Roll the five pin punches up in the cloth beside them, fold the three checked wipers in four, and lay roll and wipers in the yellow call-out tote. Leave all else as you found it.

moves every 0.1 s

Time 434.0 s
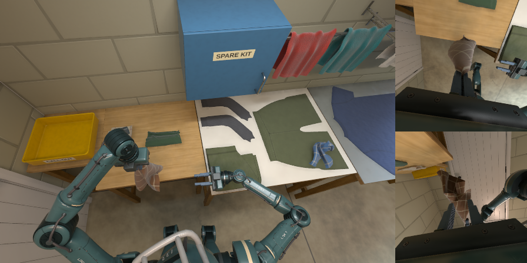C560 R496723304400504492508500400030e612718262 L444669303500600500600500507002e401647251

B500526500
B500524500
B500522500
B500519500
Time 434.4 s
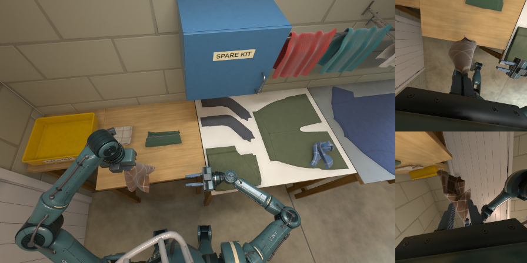C560 R486723303400504492508500400030e601718261 L433669302500600500600500507002e391647250

B500516500
B500514500
B500511500
B500509500
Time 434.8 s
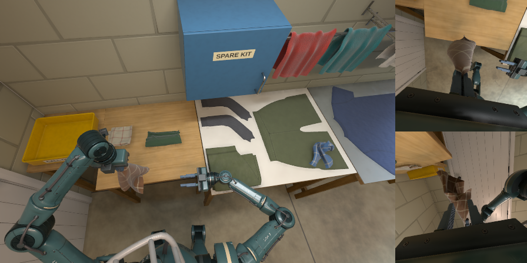C560 R480723302400504492508500400030e595718260 L428669302500600500600500507002e384647250

B500506500
hold
B502502500
B507506500
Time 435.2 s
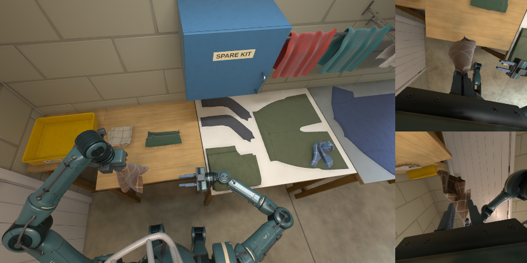C560 R479723302400504492508500400030e593718260 L427669302500600500600500507002e383647250

B515512500
L498501501 B522517500
B529522500
B534527500
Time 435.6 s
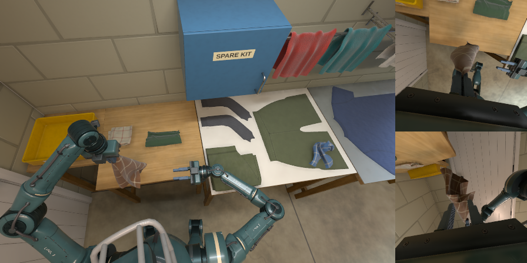C560 R470723312400504492508500400030e585718269 L417669312500600500600500507002e375647258

B539530500
B542533500
B544534500
B545535500
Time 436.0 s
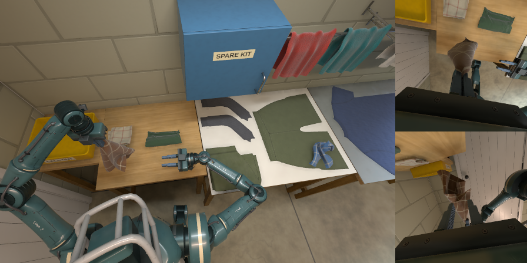C560 R456723327400504492508500400030e570718286 L403669327500600500600500507002e359647275

B545535500
B544534500
B541532500
B537529500
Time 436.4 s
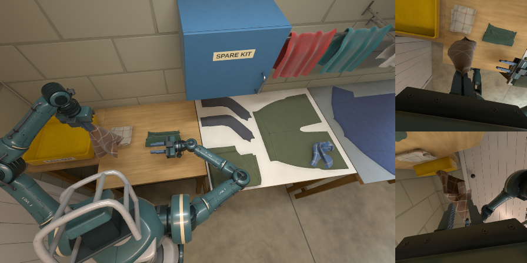C560 R437723347400504492508500400030e553718304 L385670347500600500600500507002e342647293

B532525500
B527521500
B520516500
B513510500
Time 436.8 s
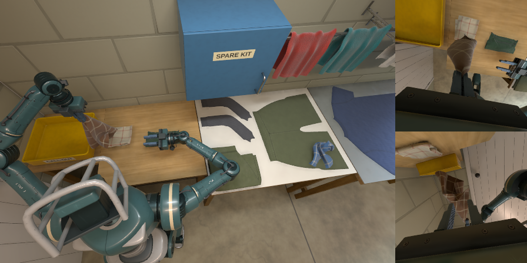C560 R427723358400504492508500400030e542718315 L375670357500600500600500508002e332647304

hold
hold
hold
hold
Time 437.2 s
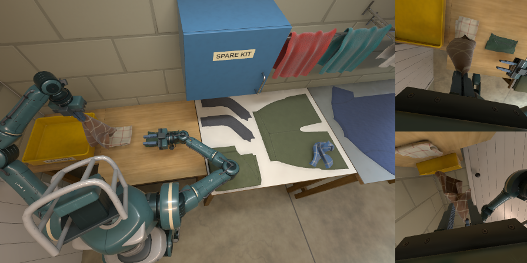C560 R428723358400504492508500400030e541718316 L375669357500600500600500507002e331647305

hold
hold
hold
hold
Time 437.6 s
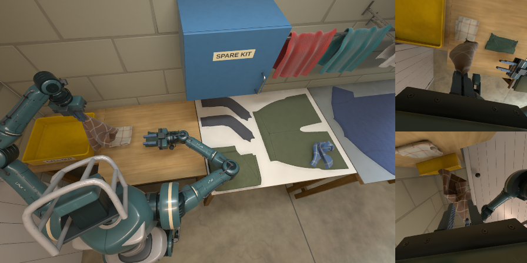C560 R427723358400504492508500400030e541718316 L375669358500600500600500507002e331647305

hold
hold
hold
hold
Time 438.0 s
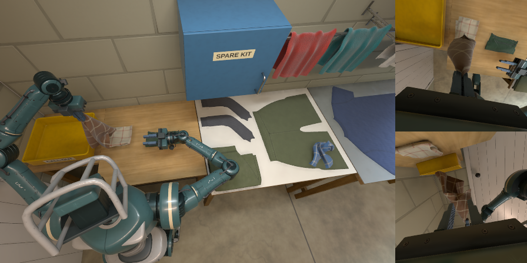C560 R427723358400504492508500400030e541718316 L375669358500600500600500507002e331647305

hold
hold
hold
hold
